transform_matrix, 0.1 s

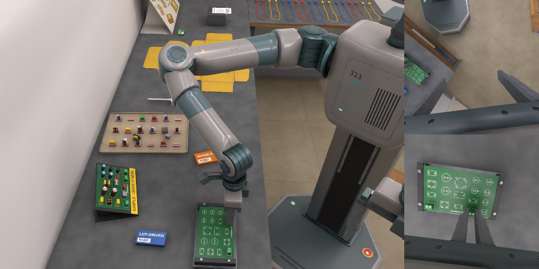R 523 -162 52, 0 0 -100, -77 -64 0, 15. L 559 227 362, 0 0 -100, 0 100 0, 128. Base. Camera 1044 204 992, -53 -50 -68, -69 73 1
right matrix: 0.642 -0.767 0.001 0.523 -0.767 -0.642 -0.001 -0.162 0.001 0.000 -1.000 0.052; gripper: 0.015
left matrix: -1.000 0.000 -0.003 0.559 0.000 1.000 0.000 0.227 0.003 0.000 -1.000 0.362; gripper: 0.128
base: 0.000 0.000 0.000

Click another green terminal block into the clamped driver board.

right matrix: 0.645 -0.764 -0.003 0.524 -0.764 -0.645 0.002 -0.163 -0.003 0.001 -1.000 0.051; gripper: 0.000
left matrix: -1.000 0.000 -0.002 0.559 0.000 1.000 0.000 0.227 0.002 0.000 -1.000 0.362
